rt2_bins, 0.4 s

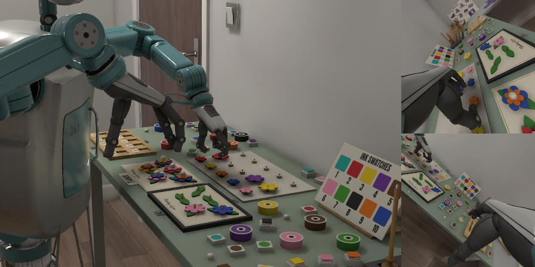R 361 -324 263, 0 0 -100, 86 50 0, 96, tips 15 -12 123, 21 106 124, 4 106 125. L 433 255 66, 0 -1 -100, -74 67 -1, 31, tips 16 -16 108, 16 -79 108, 6 -44 74. Base. Camera 562 -1302 564, -10 96 -27, 99 10 0

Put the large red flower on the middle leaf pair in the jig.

0 128 128 128 128 128 128 0 128 128 128 128 128 128 128 128 128 133 205 117 129 130 151 173 128 128 128 128 128 128 128 128 128 128 128 128
